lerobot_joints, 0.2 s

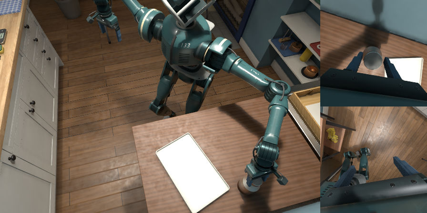R joints 15 119 21 122 -45 102 -141, 261 -324 1186, 0 0 -100, 0 -100 0, 110. L joints 111 81 -108 73 -100 81 -134, 444 647 998, 17 24 -95, 81 -59 0, 61. Torso joints 385. Base. Camera 825 452 1918, -41 -33 -85, -60 80 -3
{"right_j1.pos": 15.1, "right_j2.pos": 119.3, "right_j3.pos": 21.1, "right_j4.pos": 122.3, "right_j5.pos": -45.0, "right_j6.pos": 102.1, "right_j7.pos": -141.0, "right_grip.pos": 100, "left_j1.pos": 110.6, "left_j2.pos": 81.1, "left_j3.pos": -107.7, "left_j4.pos": 73.1, "left_j5.pos": -100.5, "left_j6.pos": 81.4, "left_j7.pos": -133.9, "left_grip.pos": 55, "t1.pos": 384.8, "forward.pos": 0.0, "left.pos": 0.0, "turn_left.pos": 0.0}

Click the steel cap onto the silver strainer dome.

{"right_j1.pos": 15.2, "right_j2.pos": 119.2, "right_j3.pos": 21.1, "right_j4.pos": 122.4, "right_j5.pos": -45.0, "right_j6.pos": 102.1, "right_j7.pos": -141.0, "right_grip.pos": 100, "left_j1.pos": 111.2, "left_j2.pos": 81.0, "left_j3.pos": -107.1, "left_j4.pos": 72.9, "left_j5.pos": -100.7, "left_j6.pos": 82.6, "left_j7.pos": -134.2, "left_grip.pos": 55, "t1.pos": 384.9, "forward.pos": -0.1, "left.pos": 0.0, "turn_left.pos": 0.0}
